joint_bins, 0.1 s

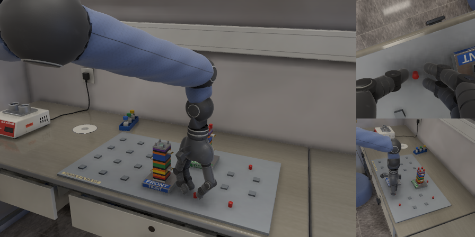R joints 111 76 -128 92 -72 5 13, 644 -714 44, 0 2 -100, -4 100 2, 24, tips 0 -23 176, 15 23 178, -15 24 178. Torso joints 672. Base. Camera 77 -1228 552, 65 68 -34, 73 -68 2

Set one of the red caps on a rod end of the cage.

127 128 128 128 129 128 128 31 128 130 128 128 127 127 128 127 128 128 128 128 128
